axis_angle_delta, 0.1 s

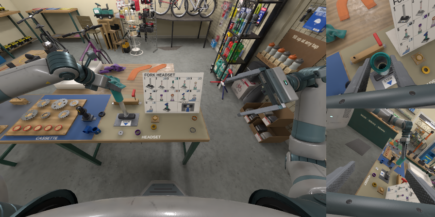R 432 -273 390, -9 96 -27, 89 19 40, 128. L 604 269 284, 55 -20 -81, -34 -94 0, 49. Base. Head 0 50. Camera 132 0 677, 64 0 -77, 0 -100 0

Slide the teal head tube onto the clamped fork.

right position: 0.0 0.0 0.0; rotation: 0.10 -0.99 0.01 0.1
left position: 0.0 0.0 -0.6; rotation: -0.08 -0.99 -0.11 0.1; gripper: 3.6
base: 0.0 0.0 0.0
